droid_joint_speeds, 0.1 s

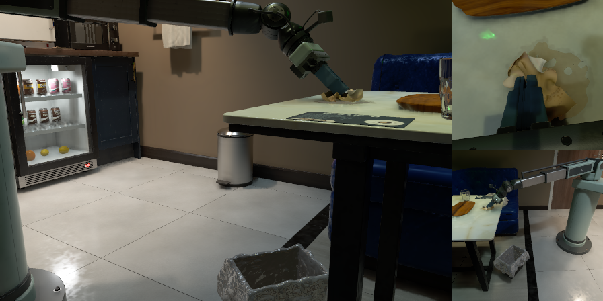R joints 21 83 182 182 -23 -41 -147, 963 -421 745, 53 -49 -69, -68 -73 0, 2. Camera 555 -1186 797, 19 96 -22, 98 -20 0

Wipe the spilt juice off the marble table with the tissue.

[0.06, -0.01, -0.023, -0.023, 0.05, 0.03, -0.08, 0.95]
